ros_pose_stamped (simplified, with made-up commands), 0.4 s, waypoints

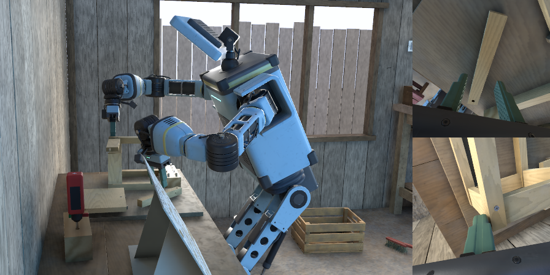R 562 -103 971, 3 33 -94, 6 94 33, 0. L 416 241 883, -19 -15 -97, 63 -78 0, 44. Base. Camera 614 1930 1405, -21 -96 -21, -98 21 2
right_pose: {position: {x: 0.5618, y: -0.1031, z: 0.9712}, orientation: {x: 0.033, y: 0.985, z: 0.168, w: 0.008}}
right_gripper: {position: 0.0000}
left_pose: {position: {x: 0.4160, y: 0.2414, z: 0.8826}, orientation: {x: 0.936, y: 0.330, z: -0.117, w: 0.041}}
left_gripper: {position: 0.0438}
base: {forward: 0.0000, left: 0.0000, turn_left: 0.000}

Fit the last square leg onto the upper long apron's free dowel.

right_pose: {position: {x: 0.5615, y: -0.1027, z: 0.9714}, orientation: {x: 0.032, y: 0.985, z: 0.169, w: 0.008}}
right_gripper: {position: 0.0003}
left_pose: {position: {x: 0.4152, y: 0.2409, z: 0.8539}, orientation: {x: 0.937, y: 0.326, z: -0.121, w: 0.038}}
